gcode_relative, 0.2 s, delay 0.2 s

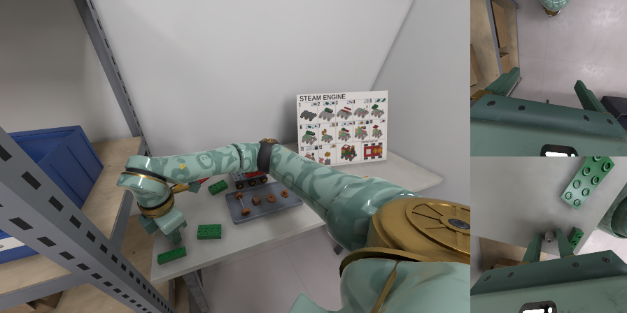R 475 -79 18, -1 0 -100, -99 -13 1, 30. L 225 463 152, 0 -1 -100, -86 50 0, 110. Base. Head -42 36. Camera 205 -58 430, 60 -54 -59, -67 -74 0

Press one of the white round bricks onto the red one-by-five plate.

T1 G91 G1 X-1.1 Y-0.2 Z0.6 A0.1 B0.2 C0.0 S0.0
